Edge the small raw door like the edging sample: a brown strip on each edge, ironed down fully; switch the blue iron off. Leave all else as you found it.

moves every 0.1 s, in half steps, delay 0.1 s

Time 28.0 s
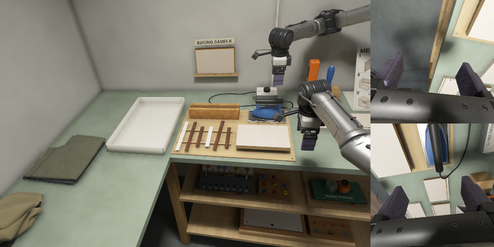C535 R585635515500600500522500597094e653596561 L584648425500600500522500597094e597608345

hold
R500502490502496502500 L502502489500496500500
R503506475507490505500 L503504475498488498500
R505512446512478508500 L505510446495476497500
R506518421519466512500 L507514417495462497500
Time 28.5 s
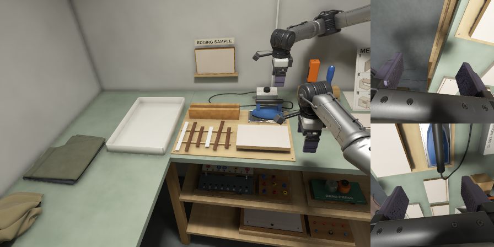C535 R586637510497600505515496599094e651597559 L584649420501600499514501599094e599608340

R505522401524458515500 L510518396495452495500
R507524390526454517500 L513518387493448495500
R507524390528454517500 L513520389493448495500
R505524390528454517500 L511520389493448495500
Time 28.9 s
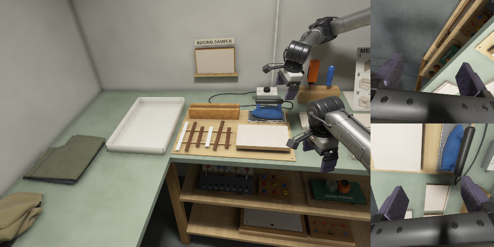C535 R587641489481596520485478596094e641602548 L587653398505600495478506597094e609607322

R505522389526454517500e441512427 L511520387493448495500e554468417
R507522388526452517500e443508422 L511518387493448495500e553460421
R505522390526452517500e445508416 L511518387493448495500
R507524388526454517500e449510407 L513520387492446493500
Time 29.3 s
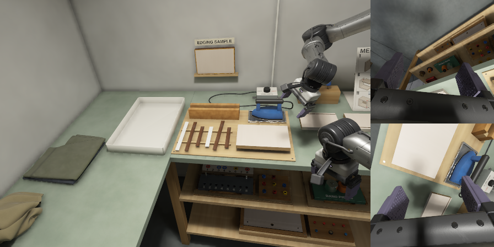C535 R588646466462588528459457580094e629604531 L589657375511599493444511582094e621599306

R506522386527454519500e452506402 L513520387492446493500
R506520386527454519500e457502397 L511518389493448495500
R506520386528454517500e463500395 L510518392493450495500
R506522386528454517500e469496392 L510518396493450495500
